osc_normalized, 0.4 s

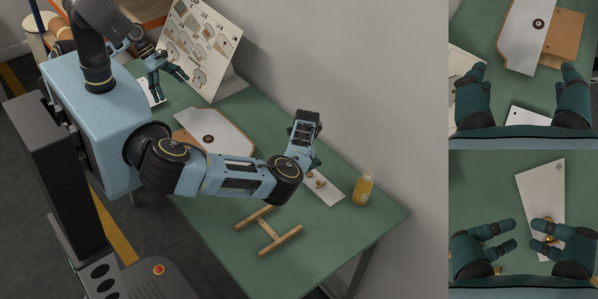R 550 -178 876, -1 0 -100, 96 -26 -1, 18, tips 19 -17 109, 19 17 109, -19 17 109, -19 -17 109. L 391 316 971, 21 -62 -75, -95 -31 -1, 112, tips 19 66 131, 19 -66 131, -19 -66 131, -19 66 131. Base. Camera -197 -825 2004, 40 56 -73, 81 -58 0

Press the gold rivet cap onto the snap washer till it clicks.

[0.186, -0.333, -0.023, 0.000, -0.005, 0.308, 0.68, 0.000, 0.000, 0.000, 0.000, 0.000, 0.000, 0.000, 0.000, 0.000, 0.000, 0.000, 0.000, 0.000, 0.000, 0.000, 0.000, 0.000, 0.000, -1.00, 0.000, 0.000, 0.000, 0.000, 0.000, 0.000, 0.000, 0.000, 0.000, 0.000, 0.000, 0.000, 0.000, 0.000, 0.000]
